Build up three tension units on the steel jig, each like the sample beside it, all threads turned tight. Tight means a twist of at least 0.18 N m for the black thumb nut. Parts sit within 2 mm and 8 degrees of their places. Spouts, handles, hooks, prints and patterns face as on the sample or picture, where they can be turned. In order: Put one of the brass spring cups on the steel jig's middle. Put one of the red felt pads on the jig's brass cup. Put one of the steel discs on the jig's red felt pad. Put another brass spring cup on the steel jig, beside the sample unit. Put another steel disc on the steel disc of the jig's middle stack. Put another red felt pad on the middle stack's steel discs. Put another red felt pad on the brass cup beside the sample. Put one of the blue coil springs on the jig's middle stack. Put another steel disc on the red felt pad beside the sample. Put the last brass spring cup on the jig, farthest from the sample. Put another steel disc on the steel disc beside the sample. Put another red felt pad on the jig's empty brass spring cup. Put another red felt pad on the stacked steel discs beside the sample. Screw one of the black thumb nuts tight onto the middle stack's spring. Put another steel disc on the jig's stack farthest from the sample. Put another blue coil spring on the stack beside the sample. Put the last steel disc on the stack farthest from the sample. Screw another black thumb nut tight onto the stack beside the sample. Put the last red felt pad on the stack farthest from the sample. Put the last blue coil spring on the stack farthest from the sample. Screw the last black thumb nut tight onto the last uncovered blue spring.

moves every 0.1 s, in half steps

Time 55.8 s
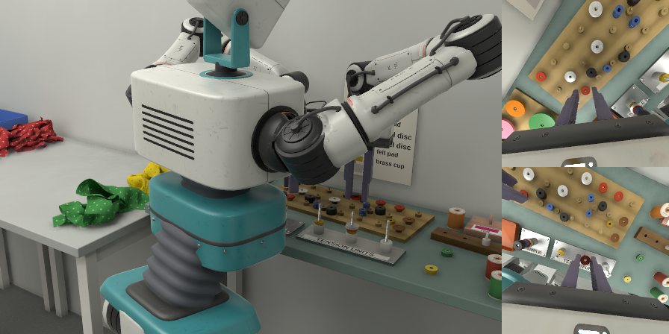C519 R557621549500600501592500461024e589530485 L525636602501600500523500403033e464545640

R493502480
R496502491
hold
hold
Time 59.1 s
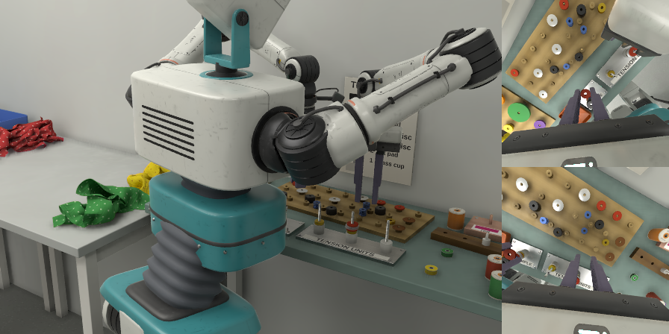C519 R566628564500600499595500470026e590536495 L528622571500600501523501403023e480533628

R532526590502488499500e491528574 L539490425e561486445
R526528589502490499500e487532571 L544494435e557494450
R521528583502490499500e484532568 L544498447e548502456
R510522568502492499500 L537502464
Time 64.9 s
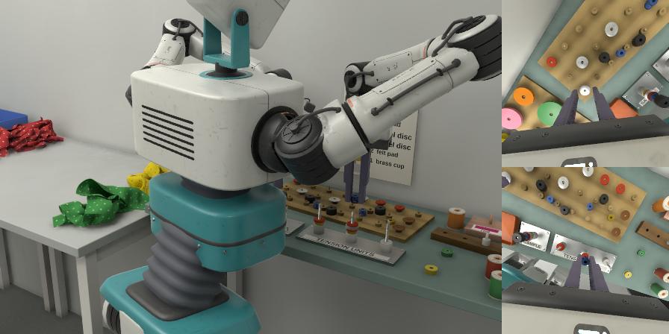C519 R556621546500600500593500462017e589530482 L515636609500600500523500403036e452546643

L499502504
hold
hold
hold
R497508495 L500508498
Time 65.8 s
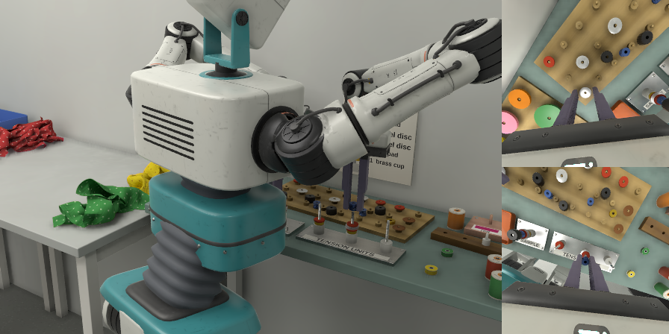C519 R555625544500600500592500461017e590531482 L515641609500600500523500403036e453548644

R500516500 L500510500500498500485
R500520500
R500524500e502504507
R500526500e502504509 L500500500
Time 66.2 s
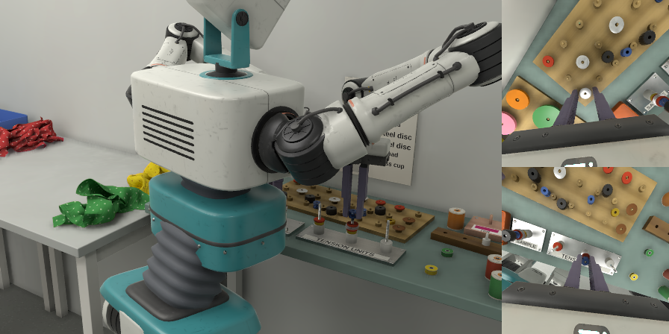C519 R555630544500600500592500461017e590533484 L515642609500600500524500403030e453548644

R500526500500500500510e504508509
R500518500e505506503
Re502502500
L500500500500500500493
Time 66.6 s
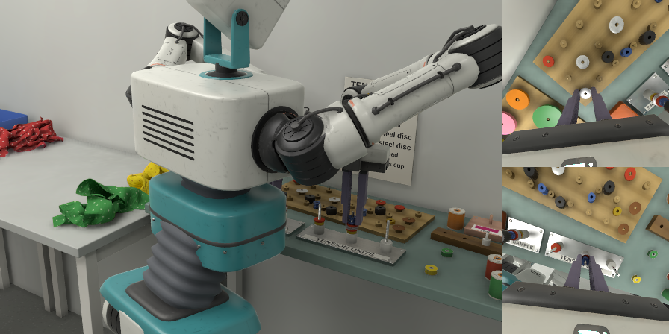C519 R555633544500600500592500461024e591534486 L515642609500600500524500403028e453548644

hold
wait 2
L500498500
L500496500
L500484500
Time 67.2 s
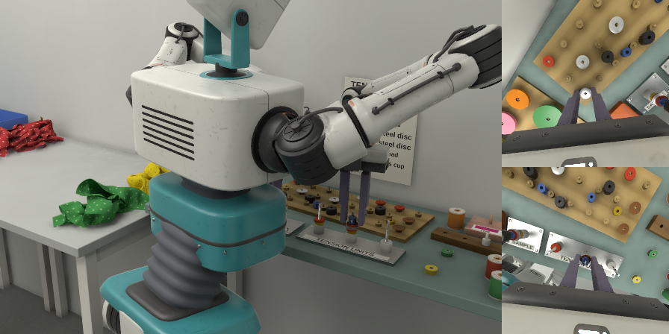C519 R555633544500600500592500461027e591534486 L515641609500600500524500403028e453548644

R500496500 L503468495e497482495
R500484500 L513454472e515468487
R501472502 L525444448e540464481
R507464506 L536450426e562462474
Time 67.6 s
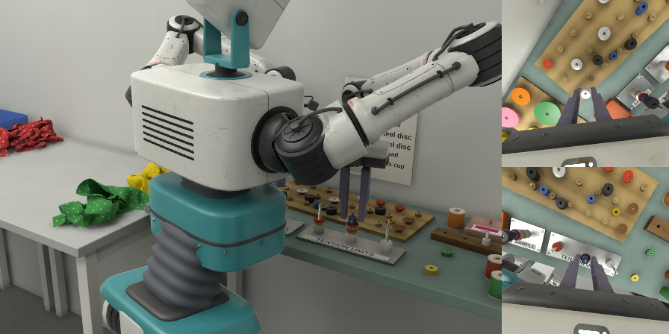C519 R555629544500600500592500461027e590533484 L518632604500600500524500403028e457542641

R516464512500498500500 L541460415e576464465
R536482529500494500500 L545470408e580470459
R555504546500490500500 L545474406e582474452
R567522557500486500500 L545480406e580480449
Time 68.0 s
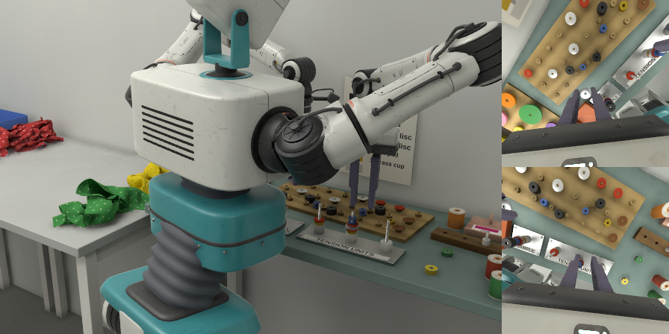C519 R562625550500600500594500465027e591534485 L528625584500600501524501403028e475535632

R570532560500484500500 L545482406e577484444
R567536557500486500500 L545488408e572488439
R560536551502486499500 L543492414
R546530540502488499500 L533496430
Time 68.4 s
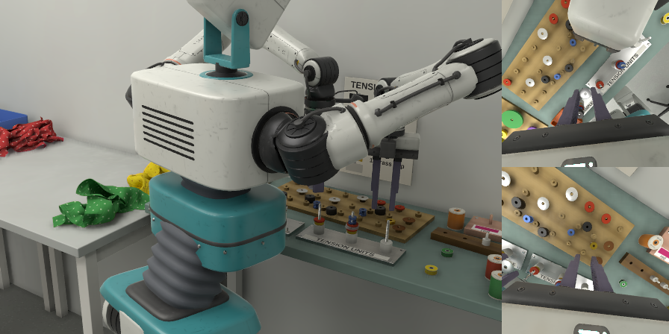C519 R577633562499600500597500476027e593541493 L538622564500600501524501403028e491532619

R534522529502492499500 L524500450
R521514517 L516502469
R512508511500498498500 L509502481
L504500493
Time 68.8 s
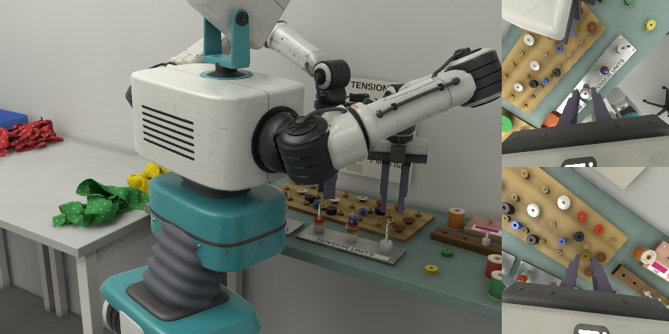C519 R582636567500600500598500480027e593544497 L541622556500600500524500403028e497533613

R500500500500500500500
R500500500
R500500500
R500502500 L498502500
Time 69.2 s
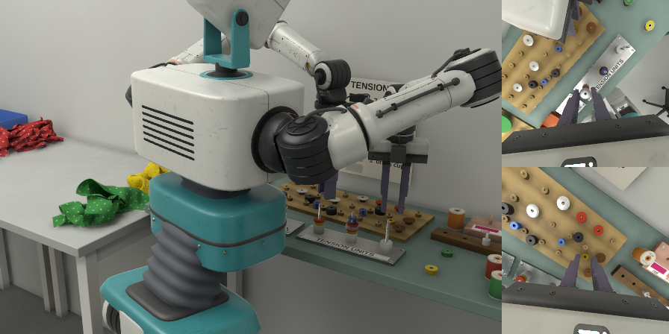C519 R582636567500600500598500480027e594545497 L542622556500600500524500403028e497533613

R498510500 L490508498
R498520500 L482514496
R498528501e500506508 L484516498
R500528502 L490516500
